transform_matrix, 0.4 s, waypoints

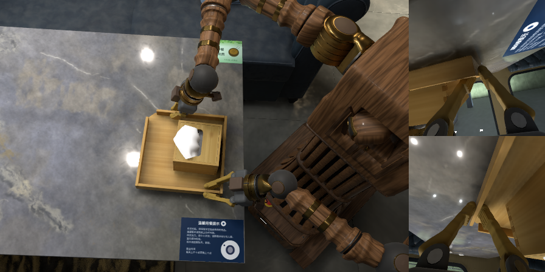R 416 -443 37, 23 -25 -94, 74 67 0, 7. L 509 -200 39, 54 -60 -59, 74 67 0, 7. Camera 743 -56 1024, -31 -25 -92, -73 68 6
right matrix: -0.633 0.739 0.229 0.416 0.695 0.674 -0.250 -0.443 -0.340 0.001 -0.941 0.037; gripper: 0.007
left matrix: -0.391 0.742 0.545 0.509 0.436 0.671 -0.600 -0.200 -0.811 0.002 -0.586 0.039; gripper: 0.007

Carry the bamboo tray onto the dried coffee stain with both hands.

right matrix: -0.637 0.733 0.237 0.417 0.688 0.680 -0.254 -0.442 -0.347 0.001 -0.938 0.030; gripper: 0.000
left matrix: -0.392 0.740 0.546 0.510 0.436 0.672 -0.598 -0.200 -0.810 0.004 -0.587 0.030; gripper: 0.000
